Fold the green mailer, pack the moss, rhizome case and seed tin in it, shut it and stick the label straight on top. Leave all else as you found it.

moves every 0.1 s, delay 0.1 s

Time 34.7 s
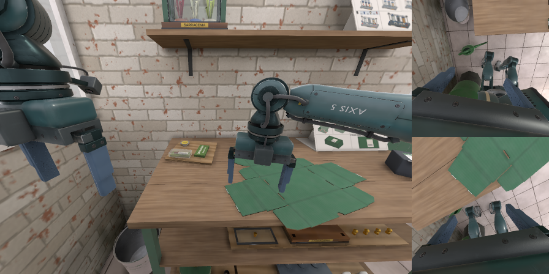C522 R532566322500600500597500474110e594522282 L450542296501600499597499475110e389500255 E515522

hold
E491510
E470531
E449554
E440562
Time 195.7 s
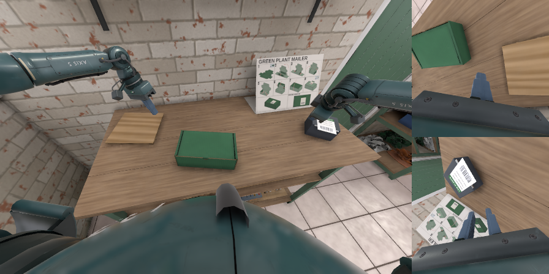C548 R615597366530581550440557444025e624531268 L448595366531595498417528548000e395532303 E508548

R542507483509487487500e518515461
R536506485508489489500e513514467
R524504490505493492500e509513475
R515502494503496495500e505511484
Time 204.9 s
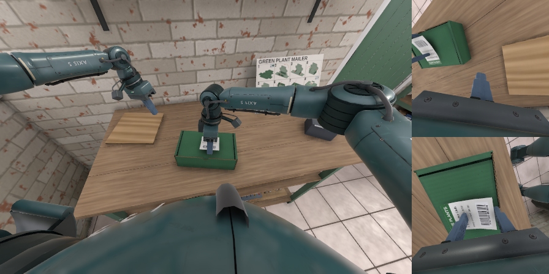C548 R505616338499600493492493401058e570545306 L448595366531595498417528548000e395532303 E508548

R500505500
R500508500
R500507500
hold
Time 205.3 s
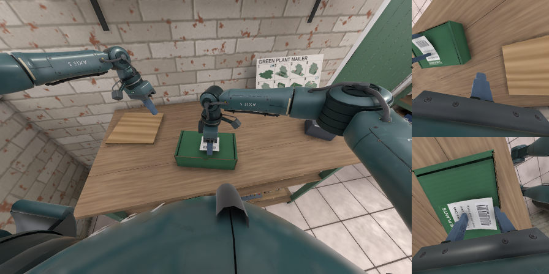C548 R505617338499600494492494400058e569546306 L448595366531595498417528548000e395532303 E508548

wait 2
R500501500
R500503500
R500505500
R500507500
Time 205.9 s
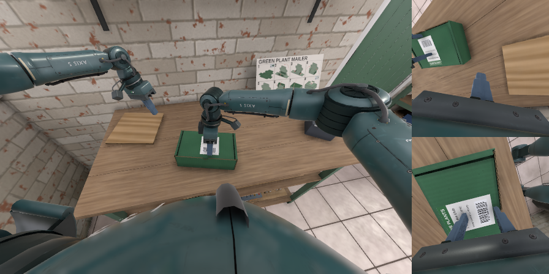C548 R505618338499600494492494400058e569546306 L448595366531595498417528548000e395532303 E508548

R500500500
hold
hold
hold
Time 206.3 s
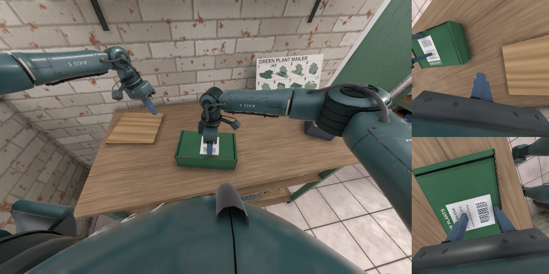C548 R505618338499600494492494400058e569546306 L448595366531595498417528548000e395532302 E508548

hold
hold
R500501496499500500512
R500501493499501500524
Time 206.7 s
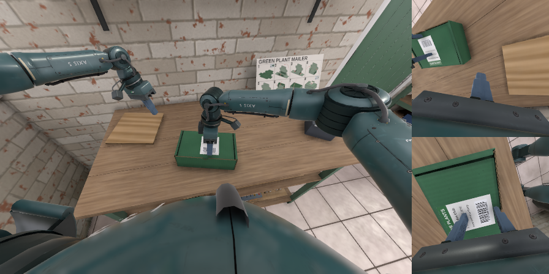C548 R505618338499600494492494400059e569546306 L448595366531595498417528548000e395532303 E508548

R500502493499501500500
R500502494
R500503496
R500502497
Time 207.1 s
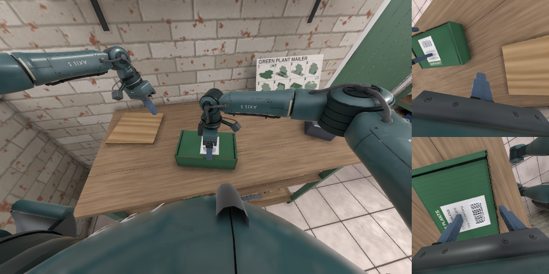C548 R505618336499600494492494401082e570546306 L448595366531595498417528548000e395532303 E508548

R500497498
R500492498
R500492500
R500496500
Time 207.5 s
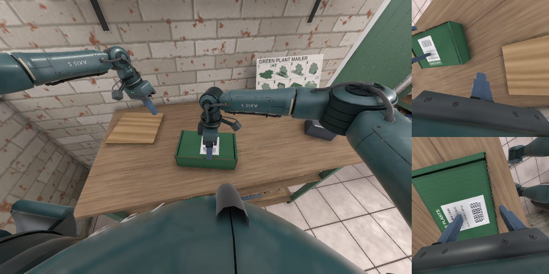C548 R505616335499600493492493401082e571545306 L448595366531595498417528548000e395532303 E508548

hold
hold
R495500507503500499486
R490500514506499499478
R488502515507499499500
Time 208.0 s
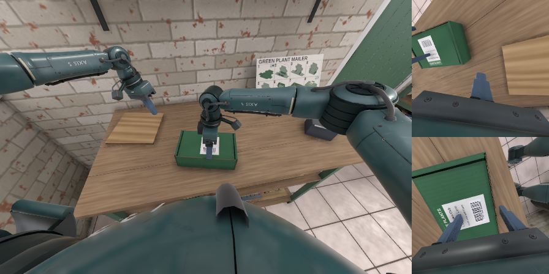C548 R504615336499600494491494401079e570545306 L448595366531595498417528548000e395532303 E508548

R491505513506500499500
R495509508
R498511504501500500500
R499508501
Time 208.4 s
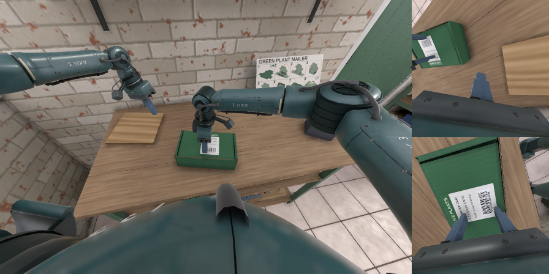C548 R500617341501600502492502400060e565545306 L448595366531595498417528548000e395532303 E508548

hold
R500503500
hold
hold
R500498502
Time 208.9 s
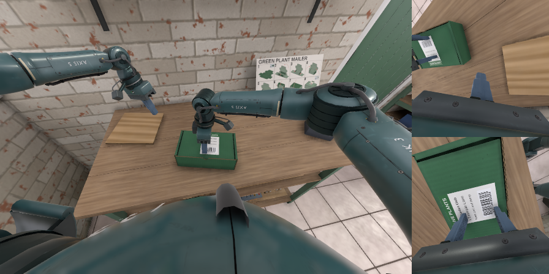C548 R500619342501600503492503400060e564546307 L448595366531595498417528548000e395532303 E508548

R500493506
R501493515
R501497520
R501505516
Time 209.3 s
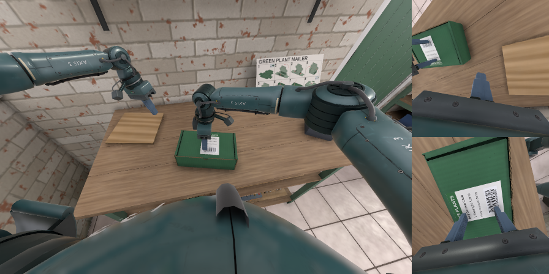C548 R500617345500600502492502400060e563545307 L448595366531595498417528548000e395532303 E508548

R501510508
R500508502
R501503500
R503498500500500500500
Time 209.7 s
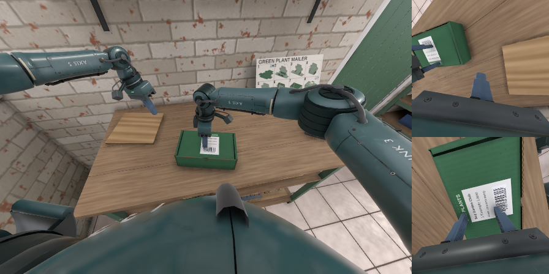C548 R501619350500600502492502400060e561547307 L448595366531595498417528548000e395532303 E508548

R508493500
R520493499
R530498497
R524505497
